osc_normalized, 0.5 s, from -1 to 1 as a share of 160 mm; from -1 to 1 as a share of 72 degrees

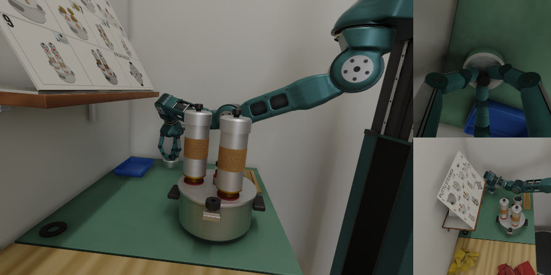R 592 -307 46, 1 -6 -100, 19 98 -6, 16, tips 0 -14 153, 15 9 153, -15 9 153. Base. Camera 418 571 341, 3 -97 -22, -100 -5 7

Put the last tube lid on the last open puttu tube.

[0.000, 0.000, 0.079, 0.000, 0.000, 0.000, 1.00, 0.000, 0.044, -0.021, -0.052, -0.032, -0.031, 0.051, -0.032, -0.032, 0.000, 0.000, 0.000]
